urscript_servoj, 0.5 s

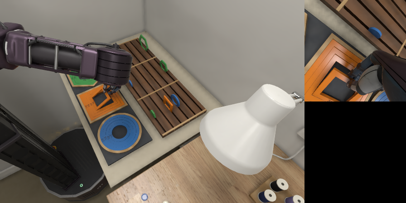R joints 78 57 -118 117 69 -65 88, 312 -198 913, -64 19 -75, 68 -32 -66, 3, tips 13 30 104, 21 45 106, 5 47 105, -9 36 47, -18 35 43. Torso joints 795. Base. Camera 78 -711 1567, 42 40 -82, 68 -73 -1
servoj([1.3553, 0.9938, -2.0607, 2.0506, 1.1957, -1.1340, 1.5436])
rq_move(247)
set_thumb([0.013, 0.030, 0.104])
set_index([0.021, 0.045, 0.106])
set_middle([0.005, 0.047, 0.105])
set_ring([-0.009, 0.036, 0.047])
set_little([-0.018, 0.035, 0.043])
set_torso([0.795])
set_base([0.000, 0.000, 0.0000])

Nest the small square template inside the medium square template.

servoj([1.2892, 0.9845, -2.0799, 2.1259, 0.8804, -1.1611, 1.7471])
rq_move(185)
set_thumb([0.013, 0.020, 0.104])
set_index([0.020, 0.058, 0.105])
set_middle([0.006, 0.055, 0.105])
set_ring([-0.009, 0.034, 0.052])
set_little([-0.018, 0.034, 0.046])
set_base([0.000, 0.000, -0.0001])
